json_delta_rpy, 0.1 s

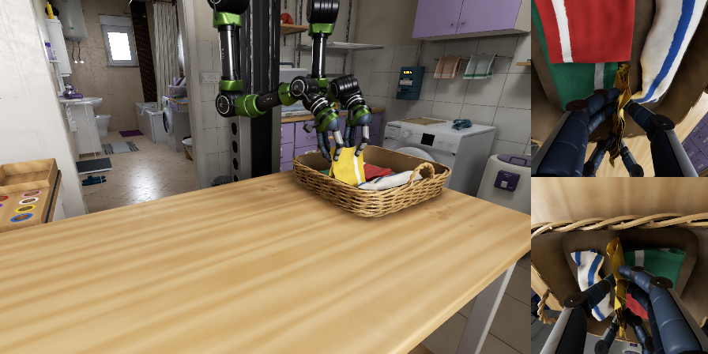R 510 -73 1007, 19 19 -96, -98 0 -19, 0, tips 0 -7 147, 12 6 148, -12 6 149. L 511 29 1008, 20 -16 -97, 98 -1 20, 0, tips 0 7 147, 12 -7 148, -12 -9 148. Base. Camera 1115 -705 1263, -79 49 -36, 53 85 0

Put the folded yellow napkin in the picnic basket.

{"right": {"position": {"x": -2.7, "y": -0.4, "z": -3.5}, "rotation": {"roll": 0.0, "pitch": -0.5, "yaw": 0.1}}, "left": {"position": {"x": -3.5, "y": 0.3, "z": -3.1}}}
